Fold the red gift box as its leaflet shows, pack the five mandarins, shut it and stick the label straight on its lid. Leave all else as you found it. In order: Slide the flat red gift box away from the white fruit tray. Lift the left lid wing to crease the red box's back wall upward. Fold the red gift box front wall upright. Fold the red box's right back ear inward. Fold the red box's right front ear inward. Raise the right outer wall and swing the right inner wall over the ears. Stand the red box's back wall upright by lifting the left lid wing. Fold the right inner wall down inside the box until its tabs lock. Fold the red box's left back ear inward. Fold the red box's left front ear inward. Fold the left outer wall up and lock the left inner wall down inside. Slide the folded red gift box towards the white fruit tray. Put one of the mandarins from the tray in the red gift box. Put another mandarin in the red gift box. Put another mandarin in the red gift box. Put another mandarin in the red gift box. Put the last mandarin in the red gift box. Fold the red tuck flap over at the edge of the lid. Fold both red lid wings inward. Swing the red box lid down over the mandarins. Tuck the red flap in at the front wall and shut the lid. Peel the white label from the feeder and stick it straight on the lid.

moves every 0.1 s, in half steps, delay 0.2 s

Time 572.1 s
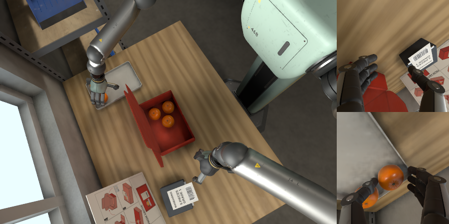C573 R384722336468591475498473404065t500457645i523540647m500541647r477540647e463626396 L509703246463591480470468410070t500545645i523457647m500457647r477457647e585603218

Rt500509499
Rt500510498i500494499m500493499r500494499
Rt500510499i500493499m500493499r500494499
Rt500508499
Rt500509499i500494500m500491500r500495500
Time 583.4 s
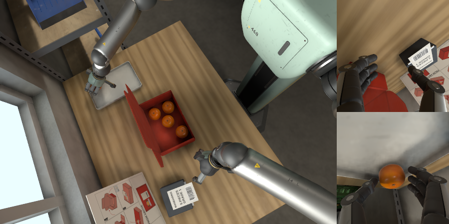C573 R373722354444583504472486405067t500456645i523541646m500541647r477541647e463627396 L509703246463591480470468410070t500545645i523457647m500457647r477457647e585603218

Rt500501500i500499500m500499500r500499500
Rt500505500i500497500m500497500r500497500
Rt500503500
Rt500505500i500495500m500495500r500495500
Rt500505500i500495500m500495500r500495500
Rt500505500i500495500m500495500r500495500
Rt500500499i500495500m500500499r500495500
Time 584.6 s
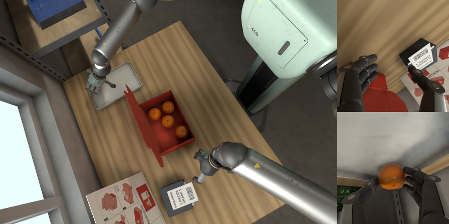C573 R373722354444583504472486405058t500461645i523530647m500536646r477529647e464627396 L509703246463591480470468410070t500545645i523457647m500457647r477457647e585603218

Rt500500501r500495500
Rr500494500
Rr500494500
Rr500494500
Rt500505499i500498499m500498499r500499499
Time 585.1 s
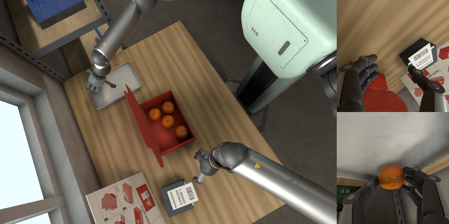C573 R373722354444583504472486405059t500460645i523531647m500536647r477522647e463627396 L509703246463591480470468410070t500545645i523457647m500457647r477457647e585603218

Rt500509498i500496499m500496499r500498498
Rt500513498i500494499m500494499r500496498
hold
R502496501i500493499m500494499r500494498
R504492502t500511498m500493499
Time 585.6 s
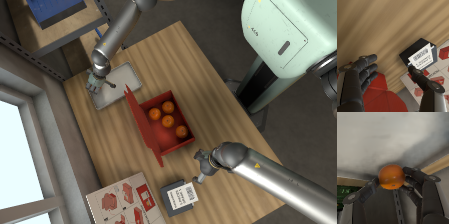C573 R373722354444583504472486405054t500463645i523530646m500535646r477521646e463627396 L509703246463591480470468410070t500545645i523457647m500457647r477457647e585603218

R506482501i500493499r500493499
R508468502r500495499
R512444502e495462509
R518426501
R519426499
R516442500
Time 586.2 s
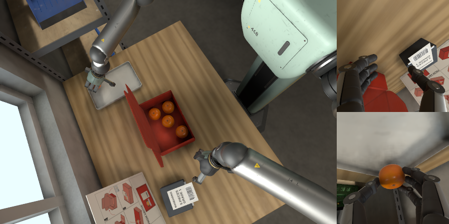C573 R375713354444583504472486405052t500464645i523529646m500534646r477518646e463618401 L509703246463591480470468410070t500545645i523457647m500457647r477457647e585603218

R509468500
R504490502
hold
hold
hold
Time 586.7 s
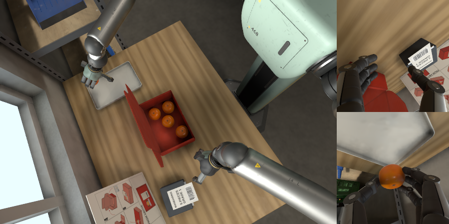C573 R377704354444583504472486405052t500464645i523529646m500534646r477518646e463614404 L509703246463591480470468410070t500545645i523457647m500457647r477457647e585603218

hold
R504496502
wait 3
R521494507501496498500
R545490513504488497500i500493499r500498500
R577486522507478495500
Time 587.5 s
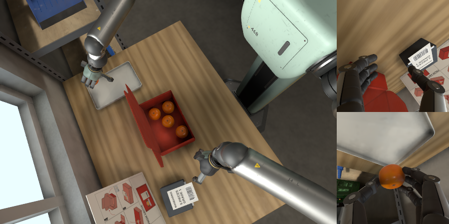C573 R379704354444583504473487405052t500464645i523529646m500534646r477518646e463613405 L509703246463591480470468410070t500545645i523457647m500457647r477457647e585603218

R605484528511470492500e510466574
R622482526514464492500e516462575
R628480520515460490500e516474566
R630480508515458490500e517474553
R632478497514458487500
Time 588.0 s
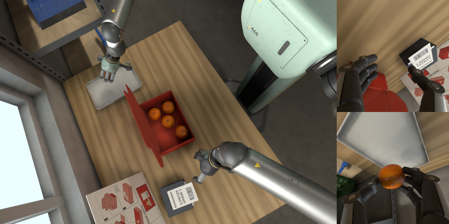C573 R407699360449586497502498400052t500464645i523529647m500534646r477519646e466605426 L509703246463591480470468410070t500545645i523457647m500457647r477457647e585603218

R630478480514456487500
R622478462514458487500
R615478440513460484500e492472452
R605480421512464482500e488470423
R592486404510472482500e486476401
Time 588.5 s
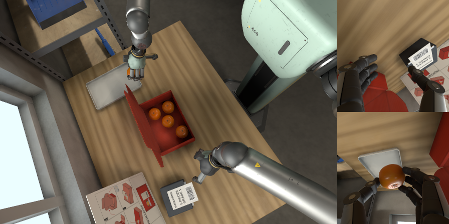C573 R440694353462592490540507409052t500464644i523529647m500534646r477519646e468598427 L509703246463591479470468410070t500545645i523457647m500457647r477457647e585603218

R578490392508478482500e489484387
R566494385506486481500e496492379
R558498379503492481500e502504376
R550502377502500480500e509512380
R543506377500506479500e517518382
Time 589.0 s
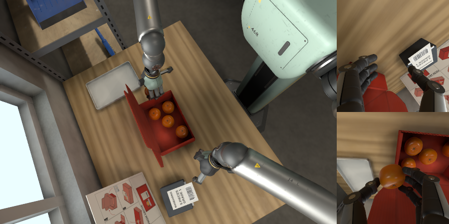C573 R461692323480598491557504418052t500464644i523529647m500534646r477519646e466595397 L509703245463591480470468410070t500545645i523457647m500457647r477457647e585603218

R538512377498512478500e524526386
R535516378496516477500e530534391
R527530396495516479500e532542405
R519546417498516483500
R507564449499510490500
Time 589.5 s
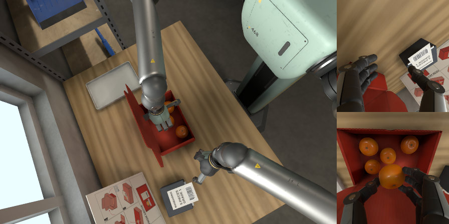C573 R471697289500600492548493412052t500464644i523529647m500534646r477519646e473602366 L509703245463591480470468410070t500545645i523457647m500457647r477457647e585603218

R499576477497504496500
R496574495
R496562503497502501500
R498548504
R501534503
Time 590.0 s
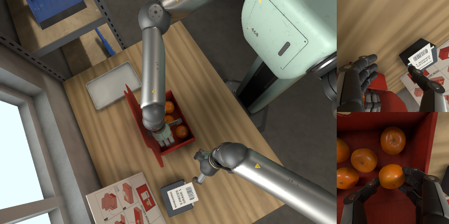C573 R472716282504600491542490410052t500464644i523529647m500534646r477519646e477616357 L509703245463591480470468410070t500545645i523457647m500457647r477457647e585603218

R501520503t500510499i500492498
R501508503
R501506503
hold
hold
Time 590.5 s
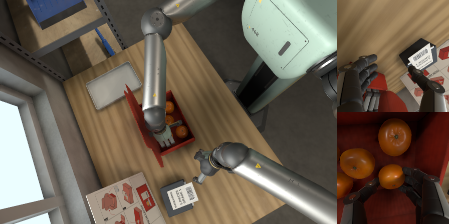C573 R472721281504599490542490410052t500463645i523528646m500533646r477518646e477619356 L509703246463591480470468410070t500545645i523457647m500457647r477457647e585603218

R501502503t500505499i500497499m500497500r500499500
Rt500501500i500500501m500500501r500500501
Rt500499500i500501500m500501500r500501500
R502500505m500501500r500501500
R503498504t500499500i500501500m500501500r500502500
R501494503t500499500i500501500m500501500r500502500
R501488503t500495500i500505500m500505500r500506500
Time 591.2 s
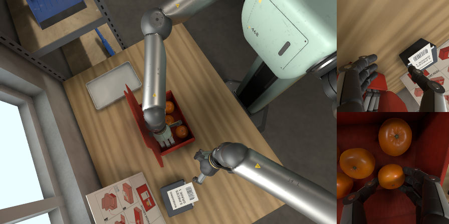C573 R472721281504599490542490410056t500461645i523530646m500535646r477519646e477619357 L509703245463591480470468410070t500545645i523457647m500457647r477457647e585603218

R503480504t500493500i500510500m500506500r500511500
R503460504t500495500i500508500r500513500
R503442504t500498500i500505500m500502500r500513500
R504428505t500501500m500499500r500510500e500452504
R508422507t500502500
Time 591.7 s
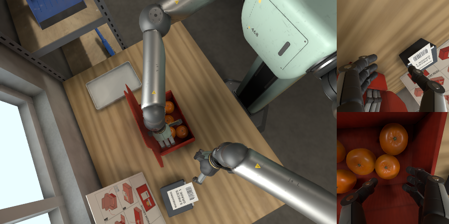C573 R472713281504599490542490410067t500456645i523538646m500540646r477532647e476615358 L509703245463591480470468410070t500545645i523457647m500457647r477457647e585603218

R508434507t500503500
R507452504t500503500r500502500
R503476504
R501492503
hold
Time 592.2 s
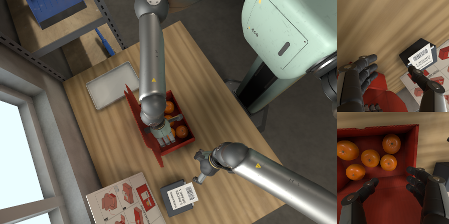C573 R473699282504599490542490410063t500458645i523539646m500539646r477538647e476605360 L509703245463591480470468410070t500545645i523457647m500457647r477457647e585603218

hold
hold
hold
R500500504
hold
hold
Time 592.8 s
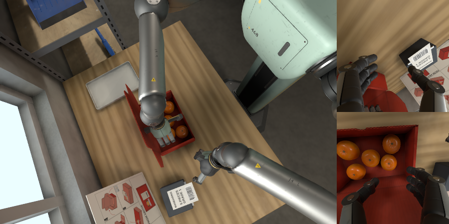C573 R473699282504599491542490410062t500459645i523539646m500539646r477539647e476605360 L509703245463591480470468410070t500545645i523457647m500457647r477457647e585603218

hold
R505488523496512491500
R511474547493526480500
R512456577486542467500e446502623
R514442599480552453500
R509434612477556442500
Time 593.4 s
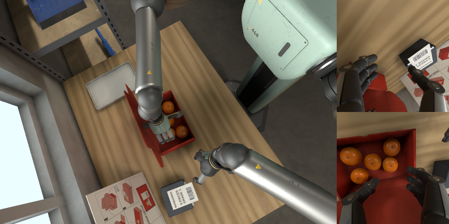C573 R475695288512598486528483406062t500459645i523539646m500539646r477539647e468606376 L509703245463591480470468410070t500545645i523457647m500457647r477457647e585603218

R500438612480556437500
R495452588488544448500
R496468557493526462500
R499482527498512478500
R500494509500504491500
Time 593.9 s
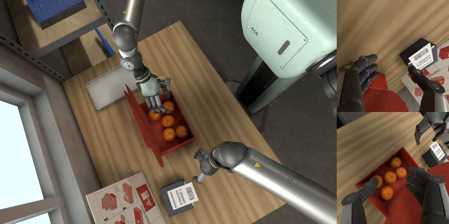C573 R475680314543580458471468410062t500459645i523539646m500539646r477539647e464616419 L509703246463591479470467410070t500545645i523457647m500457647r477457647e585603218

hold
hold
R504498502
R504490502e499488497 L502490501e500496500
R502478501e499474497 L502478501e500482500
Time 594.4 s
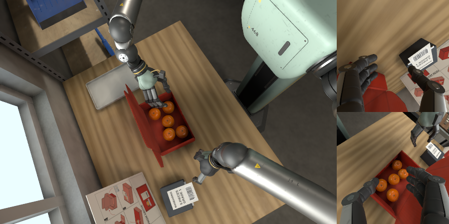C573 R475678316547577456466470411062t500459645i523539646m500539646r477539647e464616421 L509703246463591480470468410070t500545645i523457647m500457647r477457647e585603218

R502464501e499468497 L502464501e500470500
R502458501e499466497 L502458501e498466499
R502458501e500464496 L503458504e498462499
R502460501e500462496 L501460503e498462499
R502466501e499464497 L502464501e496464500
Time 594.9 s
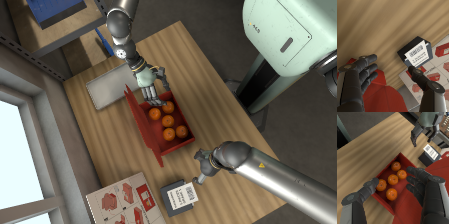C573 R475670316546577456466470411062t500459645i523539646m500539646r477539647e464608421 L509695245463591480470468410070t500545645i523457647m500457647r477457647e586595218

R502464501e499464497 L502464501e498466499
R502464501e499468497 L502464501e498468499
R502464501e499468497 L502464501e498466499
R502466501e499468497 L502466501e496468498
R502460501e499462497 L501460503e496464498
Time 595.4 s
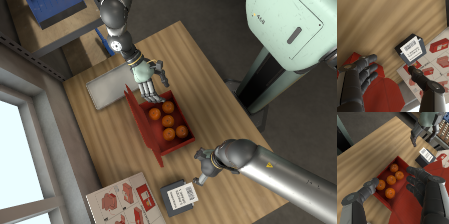C573 R475661316547577456466470411062t500459645i523539646m500539646r477539647e464598421 L509686245463591480470468410070t500545645i523457647m500457647r477457647e586586218

R503458504e499458497 L501458503e497460501
R503464504e499464497 L502462501e497464501
R502476501e500472496 L502474501e494472499
R502488501e498482495 Le493480501
R502498501
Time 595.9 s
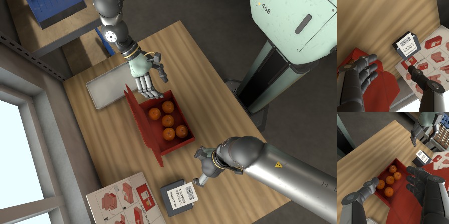C573 R475651316547577456466470411062t500459645i523539646m500539646r477539647e464588421 L509676246463591480470468410070t500545645i523457647m500457647r477457647e585576217

hold
hold
hold
R489488512494508494500t500502500i500498500m500498500r500498500 L493496496507510504500t500498500i500502500m500502500r500502500
R470478522490518485500t500506500i500494500m500494500r500494500 L481496489516524509500t500495500i500506500m500506500r500506500
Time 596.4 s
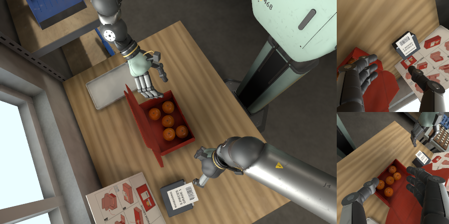C573 R475650316547577456466470411062t500459645i523539646m500539646r477539647e464587421 L509675245463591480470468410070t500545645i523457647m500457647r477457647e585575218

R443468537485532473500t500509500i500491500m500491500r500491500 L463494480529540514500t500492500i500509500m500509500r500509500
R422464546481544464500t500511500i500489500m500489500r500489500 L447490473539554517500t500489500i500511500m500511500r500511500
R409478546484550459500t500501500i500499500m500499500r500499500 L438488468541560520500t500488500i500512500m500512500r500512500e526544494
R403496540488550455500t500501500i500499500m500499500r500499500 L434488466542562523500t500499500i500501500m500501500r500501500e486550497
R407516524492544452500t500502500i500498500m500498500r500498500 L439492466540558522500t500492498i500504499m500504499r500504499
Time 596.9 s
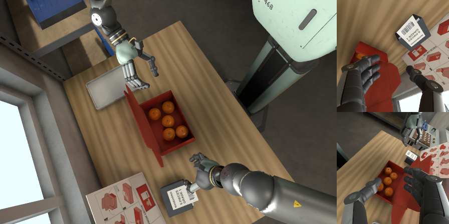C573 R461643324546560435437471428045t500467645i523530647m500530647r477530647e470594438 L499674241454587515443484419053t500537645i523466647m500466647r477466647e599583214

R418534507495536451500t500505500i500495500m500495500r500495500e497538485 L445492472538552519500t500498500i500502500m500502500r500502500
R432542499496526457500i500495500r500495500 L453492478532546516500t500495500i500505500m500505500r500505500
R452538496499516470500t500505500m500496500 L467492486525534514500t500498500i500501500m500501500r500501500
R473530494498510478500t500504499m500498500 L482492492516522509500t500488497i500506499m500506499r500506499
R492512498t500501500m500499500 L495492497507510504500t500498500i500502500m500502500r500502500
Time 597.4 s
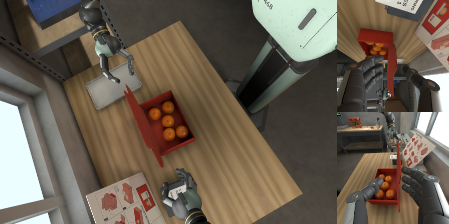C573 R438650327542537417411501455039t500470645i523526647m500527647r477526647e470604435 L483672235461566564413494452040t500530645i523472647m500472647r477472647e579590218

Rt500501500r500499500 Lt500495499i500503500m500503500r500503500
Rt500505499i500497499m500498499r500497499 Lt500503501i500500501m500499500r500499500
R504498500500500500500t500500501i500500501m500500501r500499500
R503500495t500501500i500499500m500500501 Lm500499500r500499500
R507504488499500502500i500501500m500500501r500501500
